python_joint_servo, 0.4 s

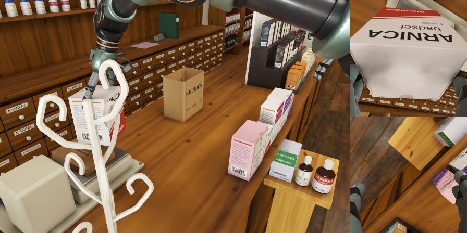R joints 57 0 59 0 -116 -90, 656 -236 223, 0 0 -100, 0 100 0, 126, tips 0 -75 146, 12 74 147, -12 74 147. L joints -39 122 64 116 -57 -38, 486 727 285, 7 31 -95, -92 38 5, 117, tips 0 67 148, 12 -67 148, -12 -66 148. Torso joints 939. Camera -249 625 584, 87 -16 -47, -19 -98 -1
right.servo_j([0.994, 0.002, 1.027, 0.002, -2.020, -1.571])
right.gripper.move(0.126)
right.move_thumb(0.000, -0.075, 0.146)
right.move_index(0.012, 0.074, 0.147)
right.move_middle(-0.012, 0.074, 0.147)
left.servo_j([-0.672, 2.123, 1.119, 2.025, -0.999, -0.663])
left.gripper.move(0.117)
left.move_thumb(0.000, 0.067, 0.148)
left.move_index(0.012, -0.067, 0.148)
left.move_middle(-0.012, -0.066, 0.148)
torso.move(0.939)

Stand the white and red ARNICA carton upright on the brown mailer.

right.servo_j([0.992, 0.003, 1.031, 0.003, -2.021, -1.572])
left.servo_j([-0.714, 2.095, 0.990, 2.137, -0.959, -0.979])
left.gripper.move(0.102)
left.move_thumb(0.000, 0.053, 0.151)
left.move_index(0.012, -0.054, 0.151)
left.move_middle(-0.012, -0.053, 0.151)
